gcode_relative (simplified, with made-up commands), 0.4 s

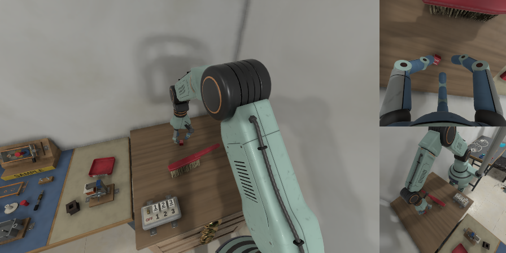R 556 66 90, -4 5 -100, 24 97 4, 40, tips 0 -28 146, 24 14 147, -25 14 146. Base. Camera 47 184 672, 68 -23 -70, -31 -95 0

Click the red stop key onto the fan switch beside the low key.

G91 G1 X24.6 Y-10.1 Z-28.4 A0.0 B0.5 C-1.3 S40.2
